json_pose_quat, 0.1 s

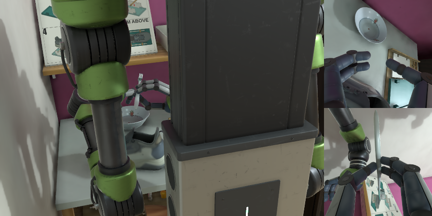R 337 103 1059, 10 94 33, -28 -29 91, 4, tips 0 -9 145, 12 12 145, -12 11 146. L 521 138 938, 69 -35 -63, 7 -84 54, 28, tips 0 23 129, 12 -21 130, -12 -22 130. Base. Camera -625 241 1458, 89 -19 -42, -23 -97 -5
{"right": {"position": [0.337, 0.103, 1.059], "rotation": [0.145, -0.042, 0.578, 0.802], "gripper": 0.004, "thumb": [0.000, -0.009, 0.145], "index": [0.012, 0.012, 0.145], "middle": [-0.012, 0.011, 0.146]}, "left": {"position": [0.521, 0.138, 0.938], "rotation": [0.250, 0.894, 0.134, 0.347], "gripper": 0.028, "thumb": [0.000, 0.023, 0.129], "index": [0.012, -0.021, 0.130], "middle": [-0.012, -0.022, 0.130]}, "base": [0.000, 0.000, 0.000]}

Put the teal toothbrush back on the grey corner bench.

{"right": {"position": [0.372, 0.097, 1.093], "rotation": [0.256, -0.187, 0.580, 0.750], "gripper": 0.000, "thumb": [0.000, 0.009, 0.136], "index": [0.012, -0.006, 0.137], "middle": [-0.012, -0.005, 0.138]}, "left": {"position": [0.529, 0.114, 0.946], "rotation": [0.266, 0.840, 0.044, 0.471], "gripper": 0.021, "thumb": [0.000, 0.017, 0.127], "index": [0.012, -0.018, 0.129], "middle": [-0.012, -0.018, 0.129]}}
